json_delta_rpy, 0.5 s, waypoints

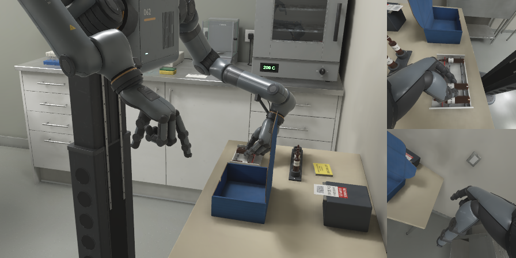R 354 -388 281, 0 0 -100, 100 0 0, 71, tips 17 -13 122, 29 105 124, 6 44 75, -13 40 67. L 340 254 26, -62 -3 -78, -43 85 30, 4, tips 16 -31 124, 24 -58 125, 6 -44 64, -14 -43 57. Base. Camera 757 -1067 613, -41 85 -35, 90 44 1

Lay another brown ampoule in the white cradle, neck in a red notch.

{"right": {"position": {"x": -0.8, "y": -0.1, "z": 0.2}, "thumb": {"thumb_x": 0.0, "thumb_y": 0.3, "thumb_z": 0.1}, "index": {"index_x": 0.1, "index_y": 1.0, "index_z": 0.0}, "middle": {"middle_x": 0.0, "middle_y": 0.0, "middle_z": -0.1}, "ring": {"ring_x": 0.1, "ring_y": 0.0, "ring_z": -0.1}}, "left": {"position": {"x": -0.9, "y": -2.7, "z": -4.0}, "rotation": {"roll": 0.1, "pitch": -0.1, "yaw": 0.0}, "grip": 0.08, "thumb": {"thumb_x": 0.2, "thumb_y": 2.4, "thumb_z": 0.1}, "index": {"index_x": 0.0, "index_y": -2.9, "index_z": -0.1}, "middle": {"middle_x": 0.0, "middle_y": -0.1, "middle_z": 0.0}, "ring": {"ring_x": 0.1, "ring_y": 0.0, "ring_z": -0.1}}}
